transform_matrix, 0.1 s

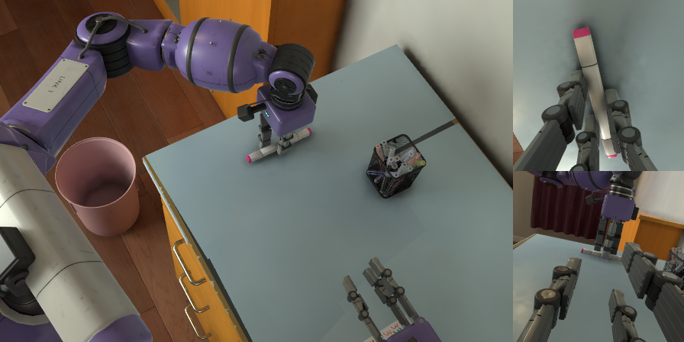R 611 -145 879, 0 100 0, 100 0 0, 38. L 650 199 801, 0 0 -100, 0 -100 0, 14. Camera 238 -331 1949, 26 38 -89, 87 -49 5
right matrix: 0.001 1.000 -0.002 0.611 0.004 0.002 1.000 -0.145 1.000 -0.001 -0.004 0.879; gripper: 0.038
left matrix: 1.000 -0.001 -0.002 0.650 -0.001 -1.000 -0.004 0.199 -0.002 0.004 -1.000 0.801; gripper: 0.014

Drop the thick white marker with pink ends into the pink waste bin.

right matrix: 0.001 1.000 -0.001 0.611 0.003 0.001 1.000 -0.145 1.000 -0.001 -0.003 0.879
left matrix: 1.000 -0.001 -0.002 0.650 -0.001 -1.000 -0.005 0.200 -0.002 0.005 -1.000 0.810; gripper: 0.000
